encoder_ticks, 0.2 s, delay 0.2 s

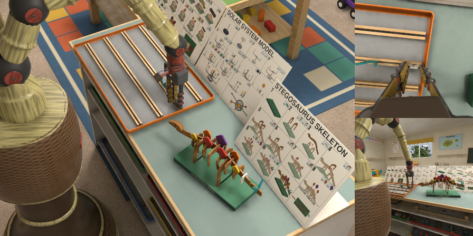R joints -18 28 39 85 0 28 -13, 569 176 42, 0 0 -100, 52 -85 0, 35. Torso joints 249. Camera 462 -1217 1466, 5 67 -74, 100 -9 -1
1843,2370,2489,3010,2047,2370,1896,35,249

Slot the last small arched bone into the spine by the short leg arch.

1861,2312,2472,3041,2047,2412,1936,24,249
